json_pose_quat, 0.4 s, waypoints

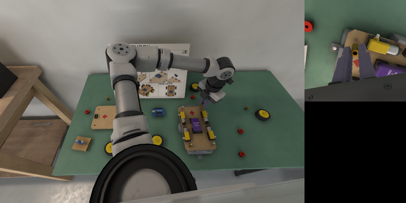R 584 -315 92, 0 0 -100, -90 -43 0, 12. Base. Head -7 54. Camera 242 -9 634, 58 -7 -81, -13 -99 0
{"arm": {"position": [0.584, -0.315, 0.092], "rotation": [0.000, -0.846, 0.534, -0.001], "gripper": 0.012}, "base": [0.000, 0.000, 0.000], "head": [-0.128, 0.948]}

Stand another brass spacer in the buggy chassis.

{"arm": {"position": [0.584, -0.315, 0.067], "gripper": 0.000}}
